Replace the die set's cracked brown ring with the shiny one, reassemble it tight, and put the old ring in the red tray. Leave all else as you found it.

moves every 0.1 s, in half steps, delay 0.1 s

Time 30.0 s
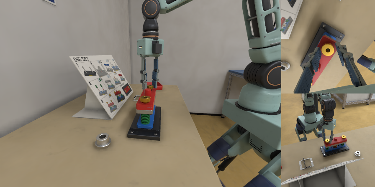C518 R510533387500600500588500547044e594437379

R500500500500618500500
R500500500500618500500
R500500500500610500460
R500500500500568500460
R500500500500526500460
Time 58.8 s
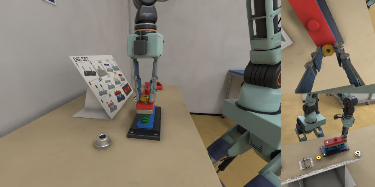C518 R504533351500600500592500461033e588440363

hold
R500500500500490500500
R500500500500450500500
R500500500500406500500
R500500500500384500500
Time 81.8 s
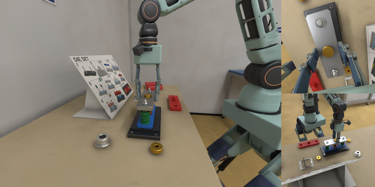C518 R507538369500600500402500517055e588439380

R516424483
R531454462
R548496439
R559526429
R564540422
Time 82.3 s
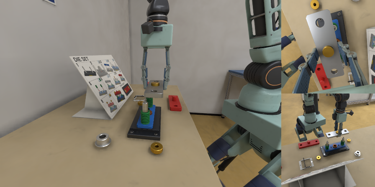C518 R515527359500600500402500517055e597436377

R563540420
R548540412
R531540406
R516540399
R510540398
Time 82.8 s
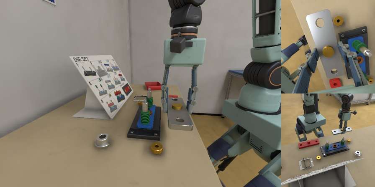C518 R527539335500600501402500518055e600435372

R505542401
R505544411
R505548442
R502552472
R499550494
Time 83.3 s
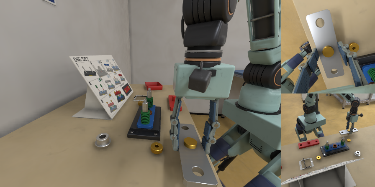C518 R529551314500600501402500517055e587440364

R500542500498500500500
R502534500
R500524502
R500510502
R500502500
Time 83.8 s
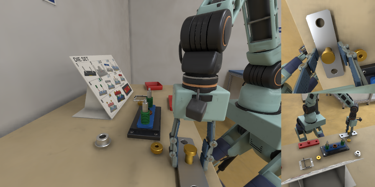C518 R529563313500600500402500517055e582443362

hold
hold
R500502502500500500520
hold
hold
R500500500
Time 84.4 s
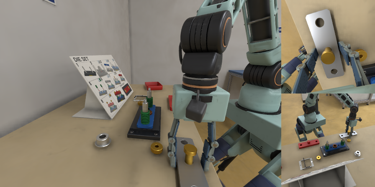C518 R529563313500600500402500517068e582444362

hold
hold
R500492500
R500480500
R500460500
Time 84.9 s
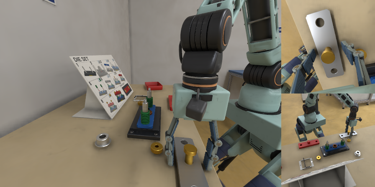C518 R529562313500600500402500517076e582443362

R498434502
R486420509500500500477
R466418523
R445434537
R430456548
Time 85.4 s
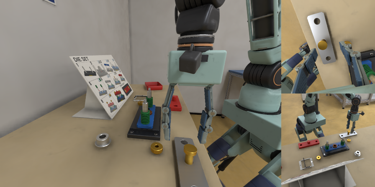C518 R524543316499600500402499517061e588440366

R425472561
R435478574
R447478585
R463480592
R476486589
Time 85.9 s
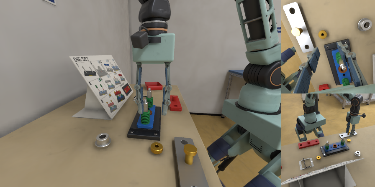C518 R507535336500600500402500517053e583442371

R484496581
R489508559
R493520531
R498520510
hold
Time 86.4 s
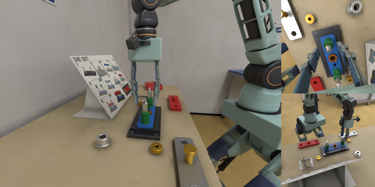C518 R504536351500600499402500517053e584441376

hold
hold
R500512500
R500524500
R500536500
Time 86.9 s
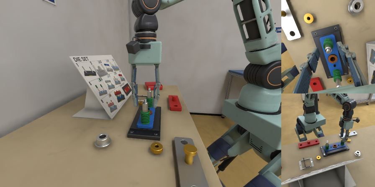C518 R504539351500600500402500517052e583441376

R500542500
R500536500
R500522500
R500510500
hold
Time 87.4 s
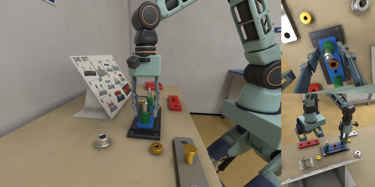C518 R504547351500600500402500517053e580443376

hold
R500500500500500500460
R500500500500500500460
R500500500500500500460
R500500500500500500460
hold
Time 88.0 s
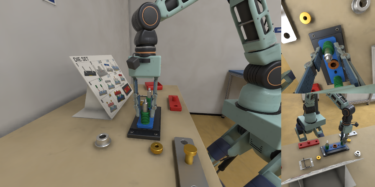C518 R504548351500600500402500517032e580443376

hold
hold
hold
R500484500
R500464500
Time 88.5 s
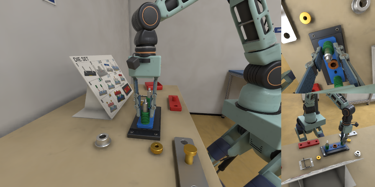C518 R504547351500600500402500517031e580443376

R500432500
R500408500
R502400500
R500408500
R496440491500502500500
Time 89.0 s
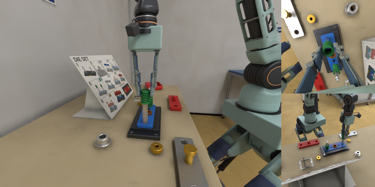C518 R504526351499600500402500517031e586440376

R491476477500506500500
R479510455500510498500
R469532434500512500500
R463556424500514500500
R467572427500518502500
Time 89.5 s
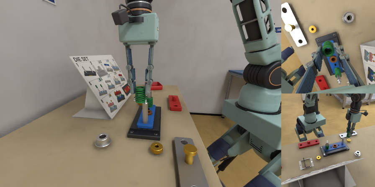C518 R498525340500600500403500525031e581443373

R475590445500520502500
R483600464498518502500
R492596482498516502500
R497584495500512502500
R502558500500506502500
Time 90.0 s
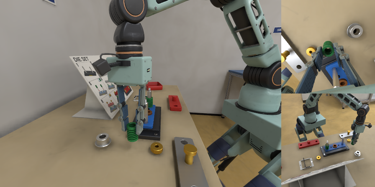C518 R493550329500600500409500541031e568452366

R502534502
R500512502
hold
R500502500
hold
R500502500500500500521
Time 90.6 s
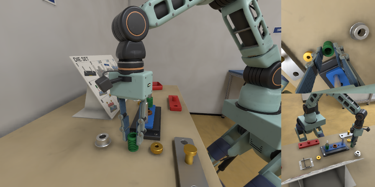C518 R493556329500600500409500542031e566454365

hold
hold
hold
R500498500
R500486500500504500500
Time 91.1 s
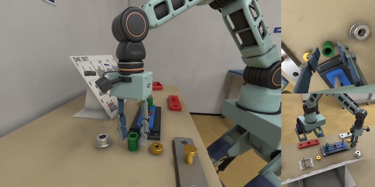C518 R493557329500600500409500542052e566454365

R500472500500508500500
R500446502500520500500
R501426504500532500500
R506412520500544500500
R512414539500552498500
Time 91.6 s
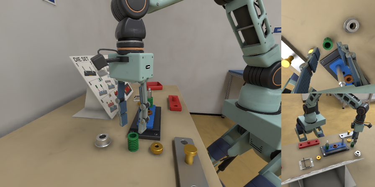C518 R494543330499600500419499558052e570451365

R517430563498554498500
R523454583500552498500
R526474594500548500500
R528484598500546500500
R527488600500544498500
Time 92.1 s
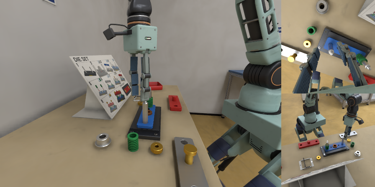C518 R500529350499600499456500590052e582442371

R528490598500542498500
R529490601502544498500
R530490599500544498500
R525494591500542498500
R522502578502538500500
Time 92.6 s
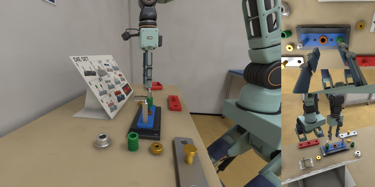C518 R507526375500600499492501600052e592437377

R515530552502530500500
R507556524500522498500
R501556506500512498500
R500538500
R502518498
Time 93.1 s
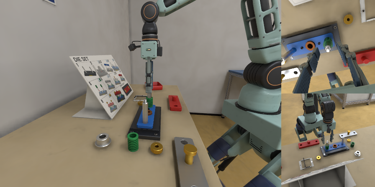C518 R510535387500600499517501598052e593437379

hold
hold
hold
R498510500
R498522500
R498536500
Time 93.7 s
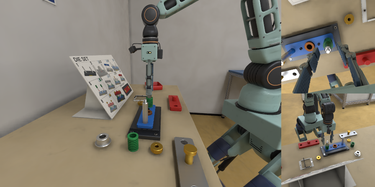C518 R510538387500600500517500598052e592438379

R500542500
R500536500
R500520500
R502508500
hold
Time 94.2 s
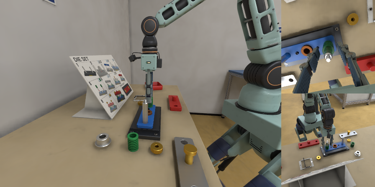C518 R510547387500600500517500598052e588439379

hold
R498500500500500500460
R498500500500500500460
R500500500500500500460
R502500500500500500460
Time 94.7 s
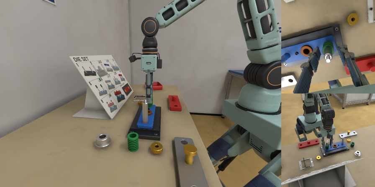C518 R510547387500600500517500598043e588439379

R500500500500500500468
hold
hold
hold
R500484500
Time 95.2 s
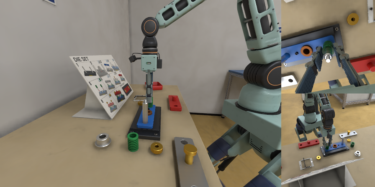C518 R510547387500600500517500598031e588439379

R500464500
R500432500
R500408500
R502398500
R502406502500504500500
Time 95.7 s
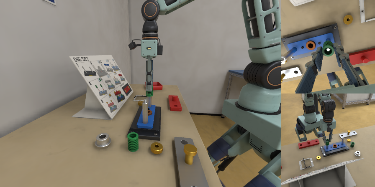C518 R510531387500600500517500598031e593437379

R507442514500516500500
R516480530500532498500
R529516554500550498500
R540536570500568500500
R545556575500582500500
